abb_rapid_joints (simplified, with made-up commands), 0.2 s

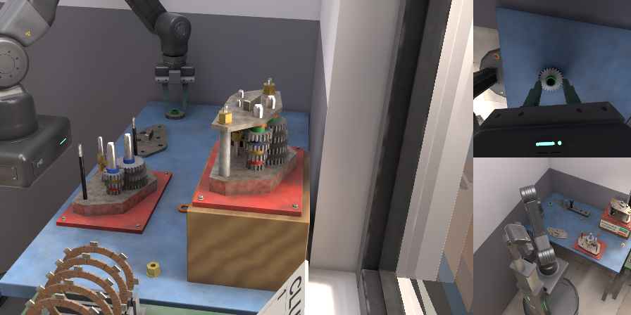R joints -49 45 96 0 39 -54, 413 301 37, 0 0 -100, 98 22 0, 42. Torso joints 472. Base. Camera 748 -1104 566, -10 90 -44, 99 12 3
MoveAbsJ [-48.7,45.0,95.9,-0.4,39.1,-53.9], v10, fine, tool0;
g_MoveTo 42.1;
Set_torso [471.6];
Set_base [0.0,0.0,0.0];

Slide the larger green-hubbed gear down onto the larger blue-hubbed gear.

MoveAbsJ [-48.9,45.7,96.2,-0.4,38.0,-53.6], v20, fine, tool0;
Set_base [0.1,0.2,0.0];
